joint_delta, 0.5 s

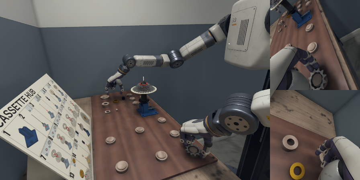R joints 54 13 -45 58 27 -62 26, 739 -126 891, 0 0 -100, 100 9 0, 47, tips 15 5 122, 15 90 125, 6 44 75, -10 40 66, -22 39 60. L joints 43 86 -86 123 80 -19 -25, 352 290 853, 3 -3 -100, -58 81 -4, 47, tips 14 -14 124, 23 -75 125, 6 -77 125, -10 -41 62, -21 -40 56. Torso joints 755. Base. Camera 488 693 1210, 13 -93 -34, -99 -13 -5

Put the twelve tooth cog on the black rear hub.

R516513512482524502467496t500501500i500496498m500500499r500500498l500500498 L585445569565418349693485t500496500i500501500m500502500r500500500l500500500 B500500500
